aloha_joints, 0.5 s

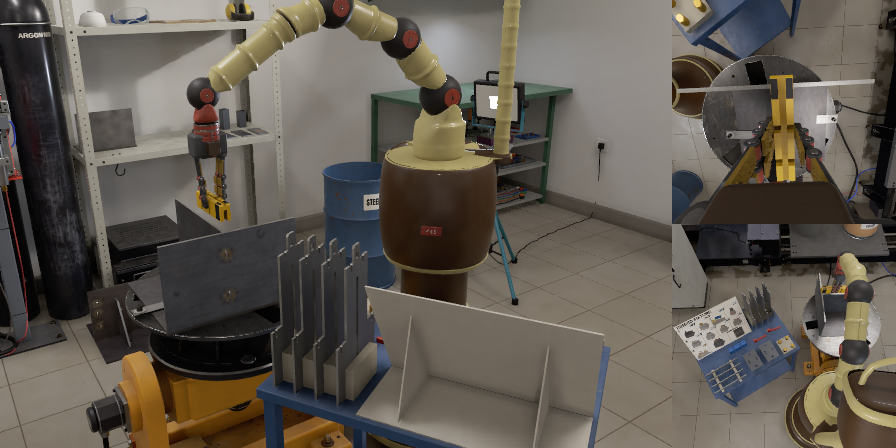R joints 51 40 17 67 1 55 -98, 488 -563 935, 1 1 -100, 72 -69 0, 29. Torso joints 224. Base. Camera 1953 130 1439, -91 -22 -34, -23 97 -1
[0.894, 0.695, 0.294, 1.178, 0.019, 0.967, -1.712, 0.22, 0.224, 0.000, 0.000, 0.000]

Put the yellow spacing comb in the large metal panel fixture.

[0.918, 0.737, 0.295, 1.145, 0.013, 0.952, -1.734, 0.00, 0.224, 0.000, 0.000, 0.000]
